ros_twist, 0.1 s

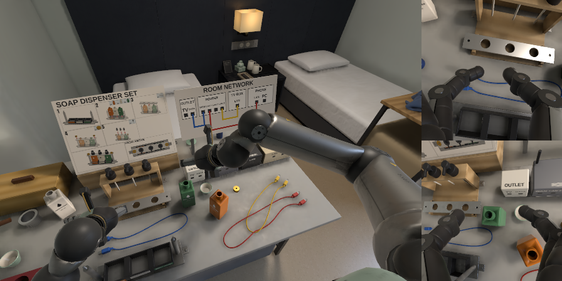R 569 -126 1036, 63 24 -74, 11 -97 -22, 70, tips 0 -45 145, 23 102 129, 0 42 146, -23 102 129. L 513 173 965, 65 4 -76, 9 -100 2, 24, tips 0 24 145, 23 -103 129, 0 -18 146, -23 -103 129. Base. Camera 134 -27 1541, 70 -24 -68, -33 -95 0

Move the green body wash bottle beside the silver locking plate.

right_twist: {linear: {x: 0.019, y: 0.135, z: -0.179}, angular: {x: -0.59, y: 0.22, z: 0.02}}
right_gripper: {position: 0.070}
right_thumb: {thumb_x: 0.000, thumb_y: 0.000, thumb_z: 0.000}
right_index: {index_x: 0.000, index_y: 0.000, index_z: 0.000}
right_middle: {middle_x: 0.000, middle_y: 0.000, middle_z: 0.000}
right_ring: {ring_x: 0.000, ring_y: 0.000, ring_z: 0.000}
left_twist: {linear: {x: -0.004, y: 0.000, z: 0.002}, angular: {x: 0.00, y: 0.00, z: 0.00}}
left_gripper: {position: 0.024}
left_thumb: {thumb_x: 0.000, thumb_y: -0.034, thumb_z: -0.002}
left_index: {index_x: 0.000, index_y: 0.000, index_z: 0.000}
left_middle: {middle_x: 0.000, middle_y: 0.000, middle_z: 0.000}
left_ring: {ring_x: 0.000, ring_y: 0.000, ring_z: 0.000}
cmd_vel: {linear: {x: 0.000, y: 0.000}, angular: {z: 0.00}}
